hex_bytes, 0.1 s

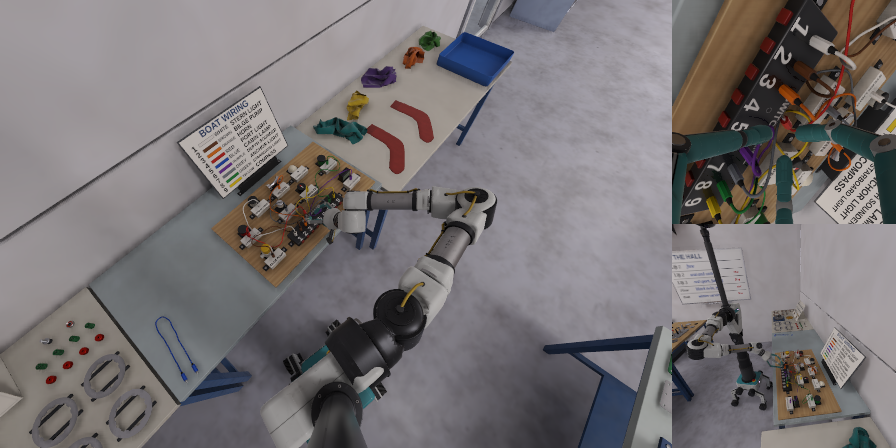R -92 1005 560, -51 72 47, -59 -69 43, 24, tips 0 -19 199, 16 9 200, -16 9 199. Base. Camera 1100, 0 89 46, 100 0 0

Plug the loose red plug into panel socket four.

7FA8327D38157F980CDBB800800800800800800800800800800800800
